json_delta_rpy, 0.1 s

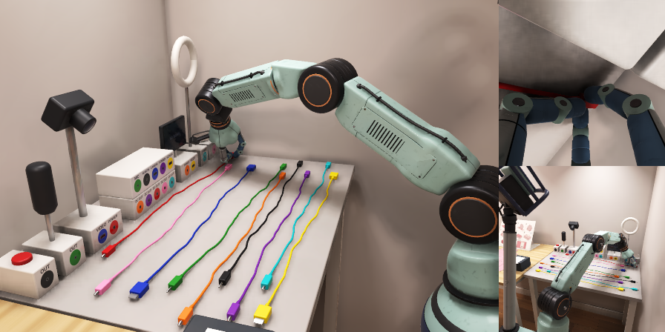R 615 -350 12, 3 -55 -84, 4 -83 55, 4, tips 0 -5 133, 12 5 146, -11 5 145. Base. Camera 149 843 446, 30 -89 -35, -95 -32 -2

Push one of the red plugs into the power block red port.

{"arm": {"position": {"x": -0.2, "y": 0.7, "z": 5.5}, "rotation": {"roll": 0.4, "pitch": 0.1, "yaw": 2.0}, "grip": 0.00}}
